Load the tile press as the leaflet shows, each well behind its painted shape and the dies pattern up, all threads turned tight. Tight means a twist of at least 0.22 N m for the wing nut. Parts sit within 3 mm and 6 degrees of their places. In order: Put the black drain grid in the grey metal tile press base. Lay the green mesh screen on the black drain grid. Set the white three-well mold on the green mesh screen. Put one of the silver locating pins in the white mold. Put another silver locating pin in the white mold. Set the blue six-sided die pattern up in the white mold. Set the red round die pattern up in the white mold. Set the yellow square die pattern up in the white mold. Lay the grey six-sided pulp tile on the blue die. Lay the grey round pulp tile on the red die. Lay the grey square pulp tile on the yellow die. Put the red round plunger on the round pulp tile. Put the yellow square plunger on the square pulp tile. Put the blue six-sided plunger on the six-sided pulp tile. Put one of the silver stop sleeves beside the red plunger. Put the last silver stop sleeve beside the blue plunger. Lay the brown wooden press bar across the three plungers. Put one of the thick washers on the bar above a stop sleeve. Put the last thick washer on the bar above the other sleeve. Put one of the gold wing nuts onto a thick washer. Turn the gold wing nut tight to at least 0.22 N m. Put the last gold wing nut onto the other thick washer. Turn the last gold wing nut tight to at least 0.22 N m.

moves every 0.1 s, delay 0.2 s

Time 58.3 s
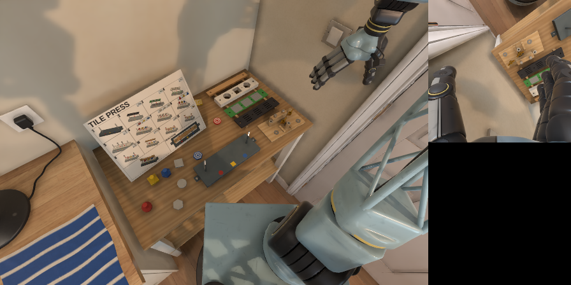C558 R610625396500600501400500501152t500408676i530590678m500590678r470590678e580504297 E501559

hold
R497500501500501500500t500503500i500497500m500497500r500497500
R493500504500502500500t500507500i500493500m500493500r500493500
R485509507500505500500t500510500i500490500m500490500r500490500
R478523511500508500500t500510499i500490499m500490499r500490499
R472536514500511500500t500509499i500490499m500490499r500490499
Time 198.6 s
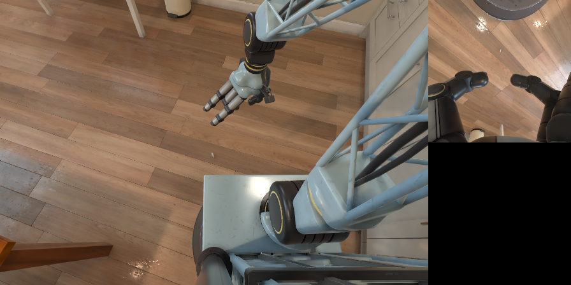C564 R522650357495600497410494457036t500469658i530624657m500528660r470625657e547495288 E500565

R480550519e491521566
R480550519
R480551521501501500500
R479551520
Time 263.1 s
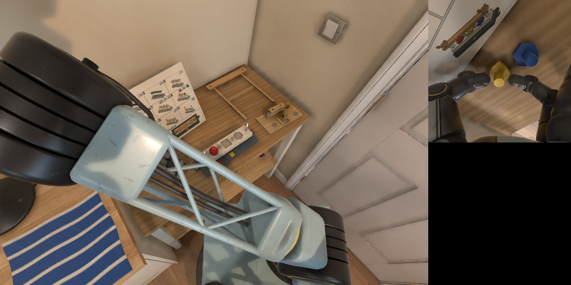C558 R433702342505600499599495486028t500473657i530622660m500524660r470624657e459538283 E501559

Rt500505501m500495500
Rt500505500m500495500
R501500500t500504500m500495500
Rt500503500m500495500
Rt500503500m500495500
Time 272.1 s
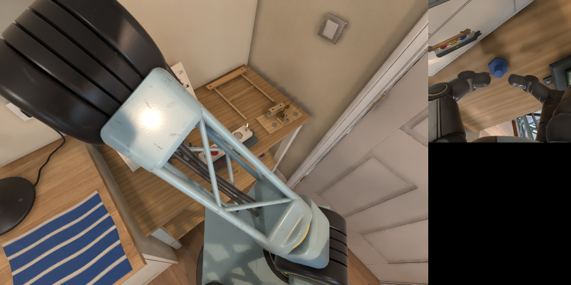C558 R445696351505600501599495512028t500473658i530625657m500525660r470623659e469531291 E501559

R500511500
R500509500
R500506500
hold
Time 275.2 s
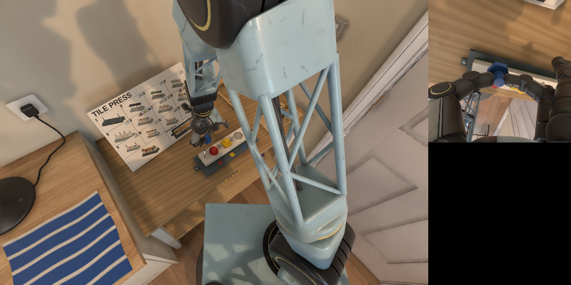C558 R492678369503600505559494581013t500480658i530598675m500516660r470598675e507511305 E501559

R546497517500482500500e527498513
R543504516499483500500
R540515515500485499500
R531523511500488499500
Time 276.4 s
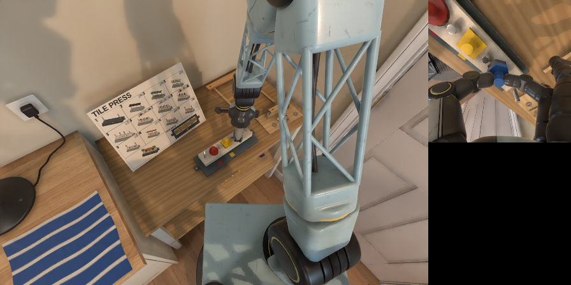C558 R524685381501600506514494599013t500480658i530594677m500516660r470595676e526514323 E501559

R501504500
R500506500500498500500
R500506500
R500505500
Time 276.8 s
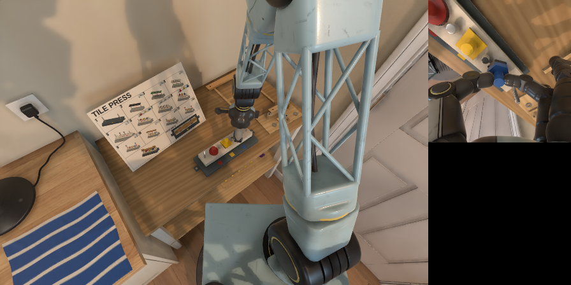C558 R524686381501600506513494599013t500480658i530594677m500516660r470595676e526514324 E501559

R501504500
R501505500
R500506500
R500504500
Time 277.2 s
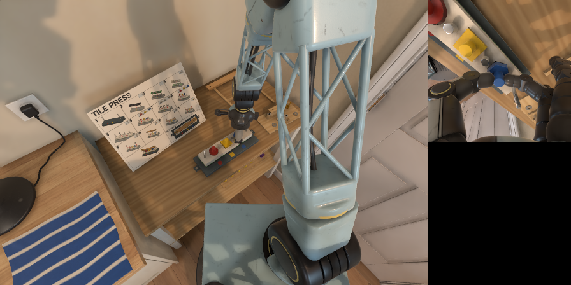C558 R524688381501600506512494599013t500480658i530594677m500516660r470595676e526515326 E501559

hold
hold
R500501500
hold
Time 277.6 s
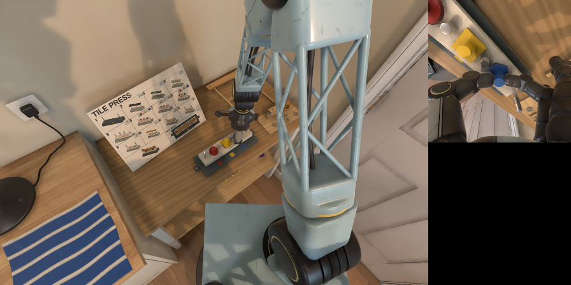C558 R524690381501600506512494599013t500480657i530594677m500516660r470595676e526516327 E501559

Rt500503498m500494497
Rt500501500m500498500
Rt500499500m500501500
hold
Rt500499500m500501500
Rt500498500m500501500
Rt500496500m500504500
Rt500492501i500513493m500508500r500512494
Rt500494500i500519490m500507500r500520489
Rt500498500i500523485m500504500r500520488
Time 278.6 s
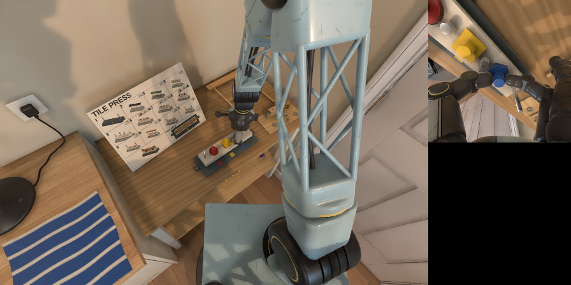C558 R524690381501600506512494599020t500476657i530595677m500520660r470595676e526516327 E501559

Rr500516489
Ri500510491r500511491
R500496500r500508493
R500485500
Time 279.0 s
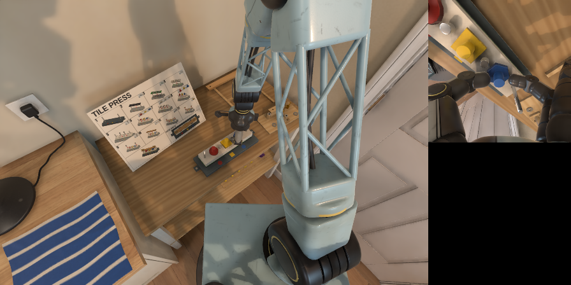C558 R524690381501600506512494599028t500473657i530615665m500525660r470619661e526516327 E501559

R503472501i500508493
R511458505500502500500r500502499
R522457511500504500500
R538475520499506501500i500503497
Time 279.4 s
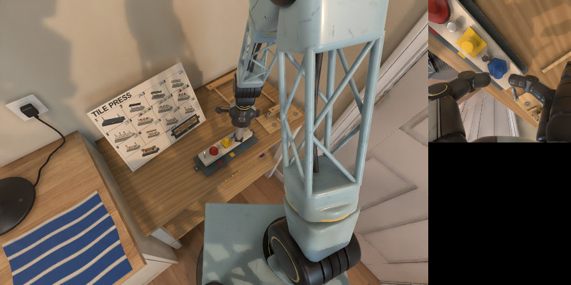C558 R525682381501600506512494599028t500473657i530619662m500525660r470624657e527513322 E501559

R550501526499507500500i500505496
R556521531499508500500i500503497
R555528529500508500500
R556528528501508500500i500505496
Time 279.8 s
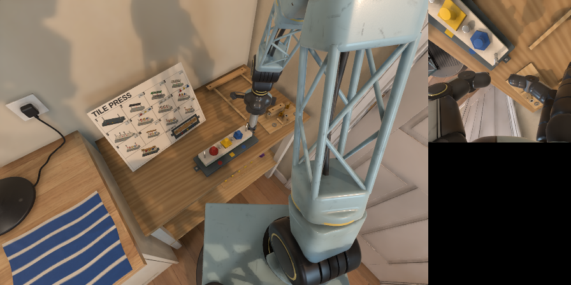C558 R543677391501600505522495597028t500473657i530621660m500525660r470625657e536512323 E501559

R557525529501508500500i500503497
R558520530501507500500
R557515529501507500500i500504496
R553511527501506499500i500505496
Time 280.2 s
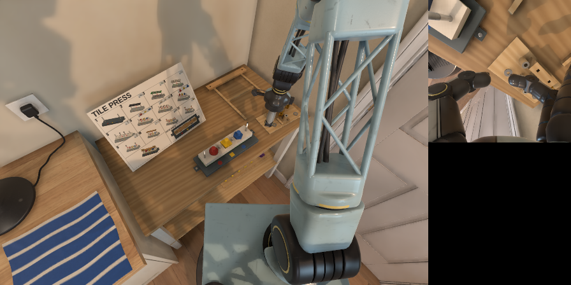C558 R566687404501600505532495594028t500473657i530620661m500525660r470625657e547521339 E501559

R543510522501504499500
R528512515i500505496
R516512508501501500500i500502498
R506508503
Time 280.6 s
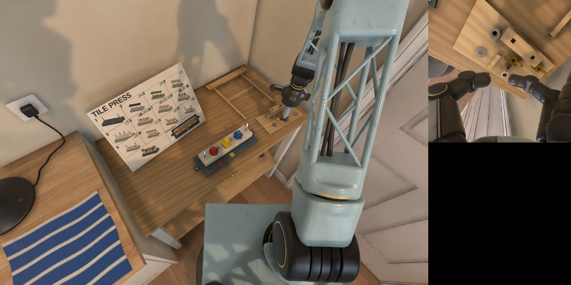C558 R583691413502600505538495592028t500473657i530624658m500525660r470625657e555527345 E501559

hold
hold
hold
hold
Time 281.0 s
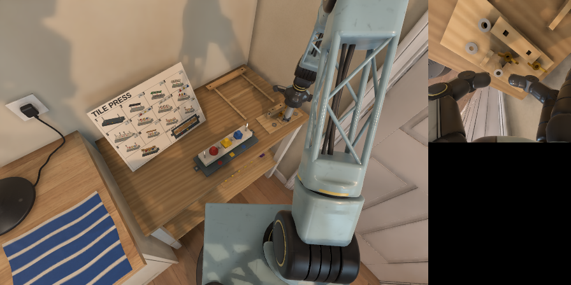C558 R585694414502600506539494592028t500473657i530623659m500525660r470625657e558530349 E501559

R500501500
R501503500
R502506500
R501506500
R500506500
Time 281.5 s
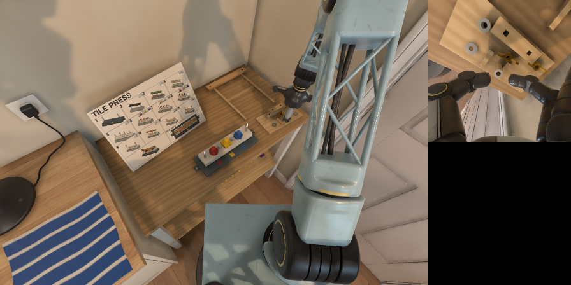C558 R586694414502600506539494592028t500473657i530623659m500525660r470625657e558530349 E501559

R500505500
R501506500
R500506500
R500506500
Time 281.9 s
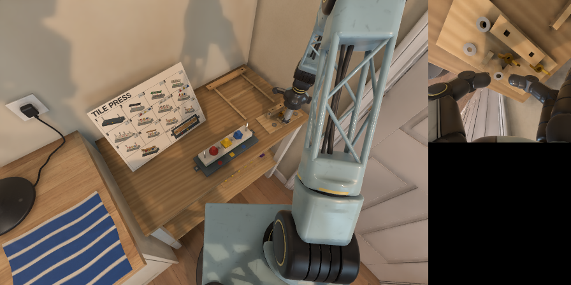C558 R586697414502600506539494592028t500473657i530623659m500525660r470625657e559532350 E501559

R500506500
R500506500
R500506500
R500506500
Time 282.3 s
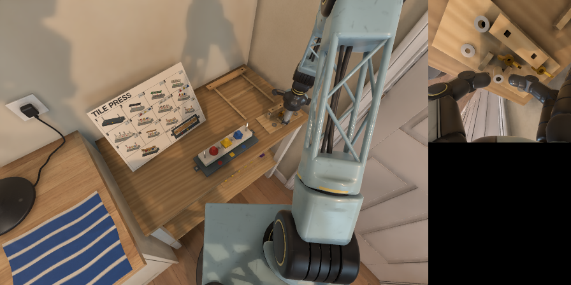C558 R586699414502600506539494592028t500473657i530623659m500525660r470625657e559533352 E501559

hold
hold
hold
hold
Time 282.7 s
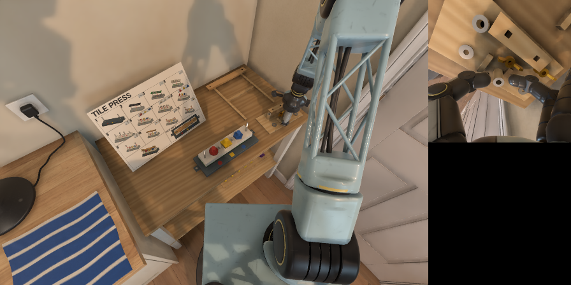C558 R586701414502600506539494592028t500473657i530623659m500525660r470625657e560535353 E501559

Ri500502498m500499500
Rt500504500m500495500
Rt500505500
Rm500495500
Rt500503500m500495500
Rt500503500m500495500
Rt500503500m500495500
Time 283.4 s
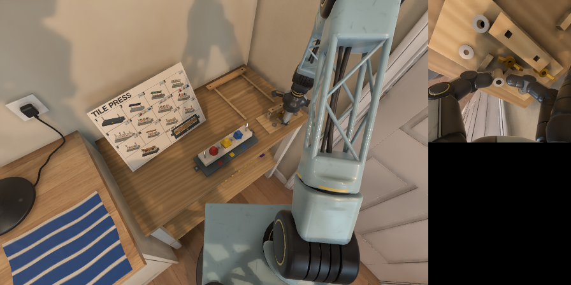C558 R586701414502600506539494592020t500477657i530622660m500520660r470625657e560535353 E501559

Rt500500501m500495500
Rt500500499i500502498m500497498
Rt500502498i500499500m500494496r500496503
Rt500505497i500495504m500492495r500493506
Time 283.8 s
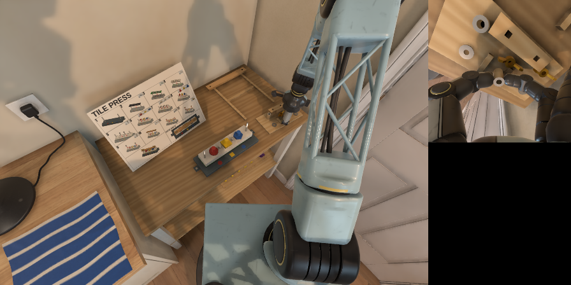C558 R586701414502600506539494592014t500478658i530622660m500516661r470625657e560535353 E501559

R500491499i500493506r500493506e493495496
R499479499t500506498i500494505m500492497r500492506e489488489
R486469492t500506498i500495503r500492506e484478479
R471466482500498500500i500496503r500492506
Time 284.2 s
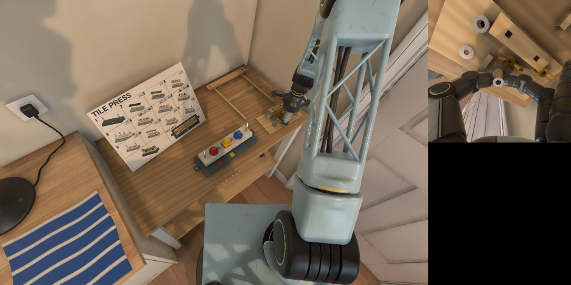C558 R586701414502600506539494592012t500479657i530614666m500514659r470619662e559534352 E501559

R457469474500497499500i500498501m500491496r500492505
R450474469500496499500i500501499r500492505
R446480467499496500500t500506497r500492505
R445482466499496500500i500497502r500492504
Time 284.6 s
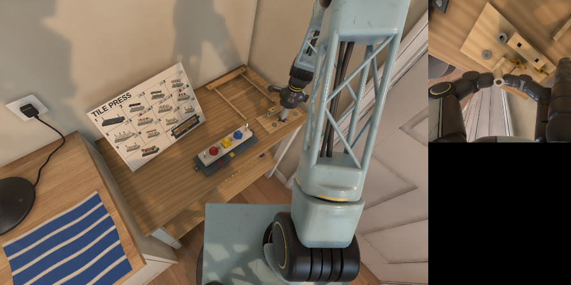C558 R576688408502600507537493593012t500480657i530608671m500515660r470610669e551524342 E501559

R445483466499496500500i500495503
R444484466499495500500
R444485466499495501500i500498501r500495502
R444485466499495501500i500498501
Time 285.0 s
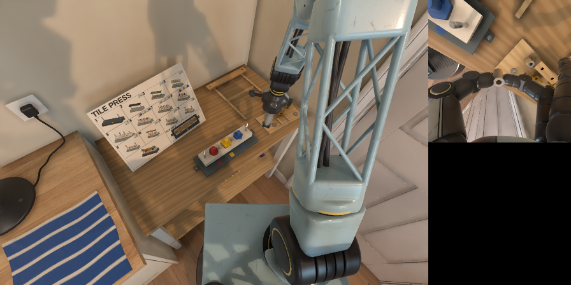C558 R554680394502600507531492595011t500480657i530606671m500515660r470600674e540514327 E501559

R444486465499495500500
R444486465499495500500
R444487466499495500500i500498501
R445487466499495501500
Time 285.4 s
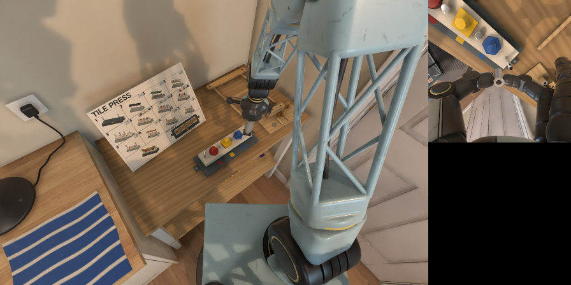C558 R529673378502600507524493597011t500480657i530602673m500515660r470595676e529506309 E501559

R444489466499495501500
R445489466499496501500
R449494469499497500500i500498501
R455500472499497500500
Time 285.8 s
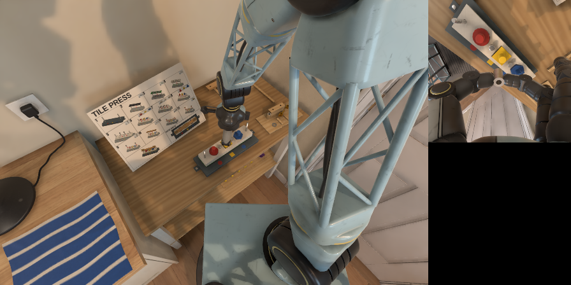C558 R509669365501600507518493598011t500480657i530601674m500515660r470595676e526503299 E501559

R469508481
R483514490
R495512497500500501500
hold
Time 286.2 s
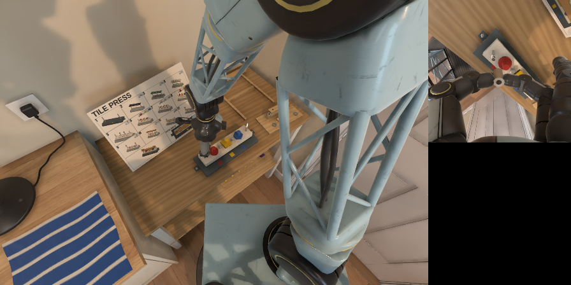C558 R491668354501600506514493599011t500480657i530600675m500515660r470595676e520503293 E501559

R500500500
hold
hold
R499501500
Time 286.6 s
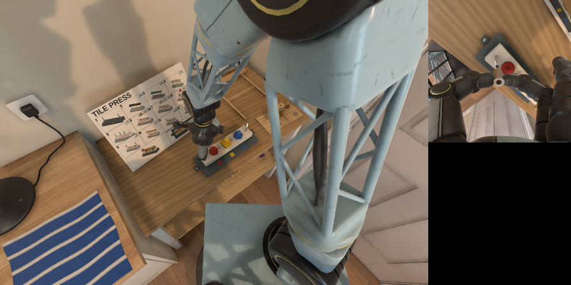C558 R489671353501600507514493599011t500480657i530599675m500515660r470595676e518504295 E501559

R498502499
R497503499
R496504499501500500500
R497504500
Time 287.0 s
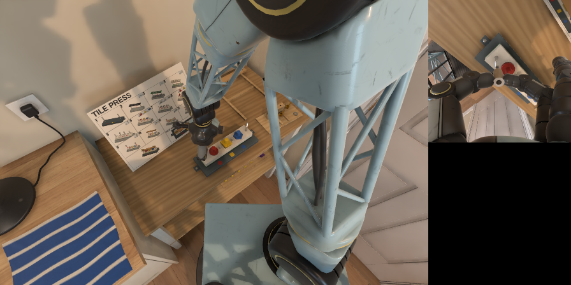C558 R489672353500600506514494599011t500480657i530599675m500515660r470595676e517504295 E501559

R499504500
R500504501
R500504500
R500504500
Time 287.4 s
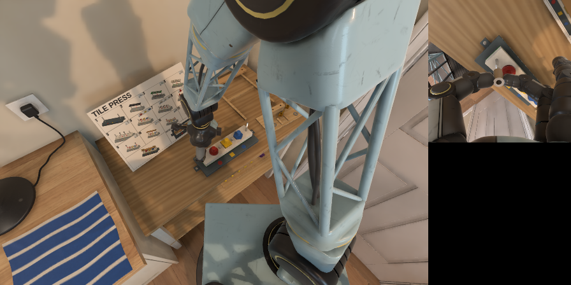C558 R488673353501600507514493599011t500480657i530599675m500515660r470595676e516505296 E501559

R500504500
R501503500
hold
hold
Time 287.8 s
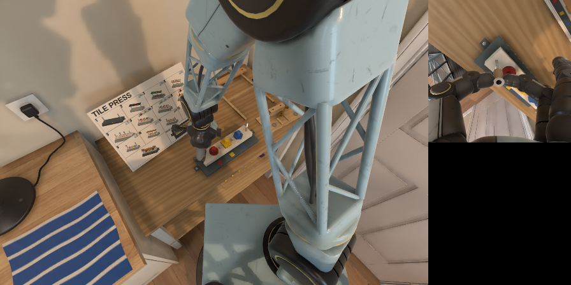C558 R488675353500600507514493599011t500480657i530599675m500515660r470595676e514506297 E501559

R500500500
hold
R500502500
R500508500
R500513500
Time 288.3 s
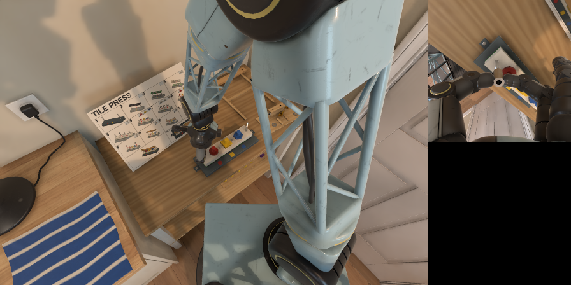C558 R488676353500600507514493599011t500480657i530599675m500515660r470595676e514506297 E501559

R500514500
R501510499
R502506500
hold
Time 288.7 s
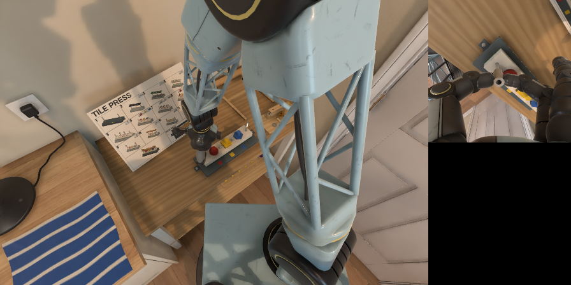C558 R488681353501600507514493599011t500480657i530599675m500515660r470595676e511508301 E501559

R500501501
R498500501
R498500499
R499500498
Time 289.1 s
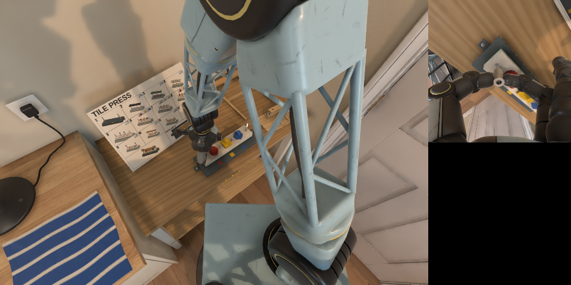C558 R488682353500600507514493599011t500480657i530599675m500515660r470595676e511509302 E501559

R501500499
R502501500
R501502500
R500503500
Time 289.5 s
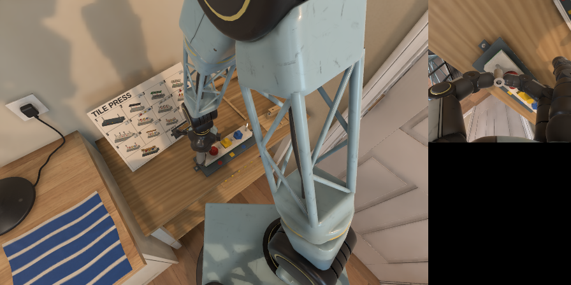C558 R488682353500600507514493599011t500480657i530599675m500515660r470595676e510509302 E501559

hold
hold
hold
R500510500
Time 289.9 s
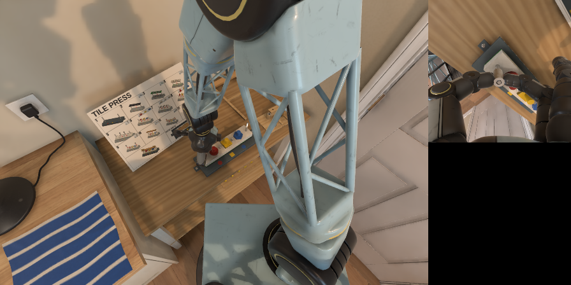C558 R488683353501600507514493599011t500480657i530599675m500515660r470595676e510509303 E501559

R500519500
R500519500
R500511500
R501504500500500500500
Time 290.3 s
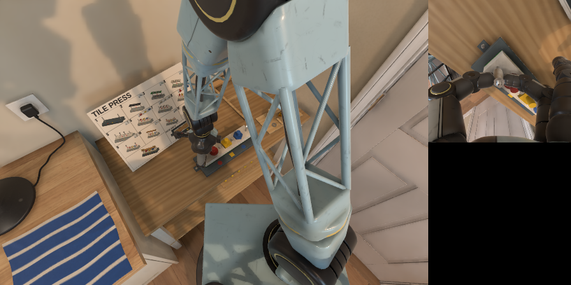C558 R488686353501600507514493599011t500480657i530599675m500515660r470595676e508511306 E501559

hold
hold
hold
Rt500504498i500499500m500493496
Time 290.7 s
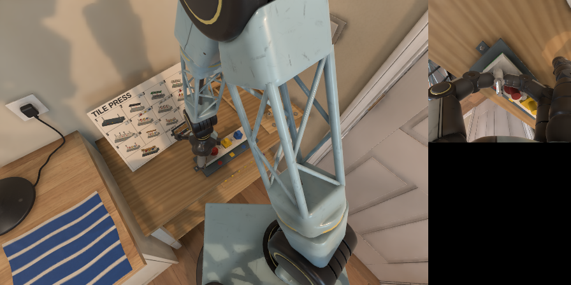C558 R488690353501600507514493599011t500480657i530599675m500515660r470595676e506513309 E501559

Rt500501500m500497499
Rt500499500i500501500m500500501
Ri500501500m500501500
Rt500499500
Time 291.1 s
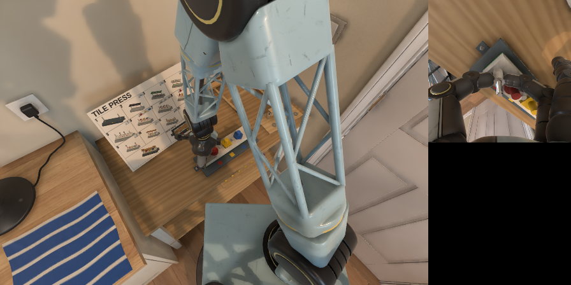C558 R488689353501600507514493599012t500479658i530598675m500515660r470595676e506513309 E501559

Rm500501499
Rt500497499m500503499
Rt500493500i500508495m500509500r500510495
Rt500492500i500514492r500519489
Rt500496500i500515491m500505500r500520488
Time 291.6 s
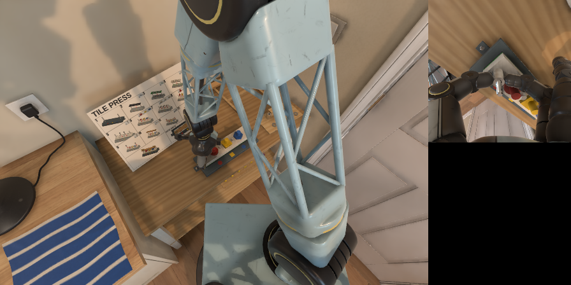C558 R488689353501600507514493599017t500477657i530600675m500518660r470595676e506513309 E501559

Rt500500501i500514490r500518488
Ri500509493r500511492
R500498500r500508494
R500489500i500505496r500505496
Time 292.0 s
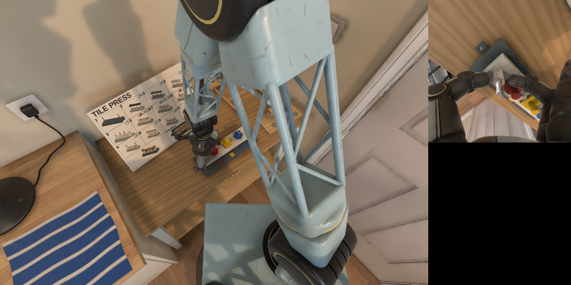C558 R488689353501600507514493599029t500472658i530616665m500524660r470618662e506513309 E501559

R500476500i500505496
R503460502i500505496
R508451506
R523458518
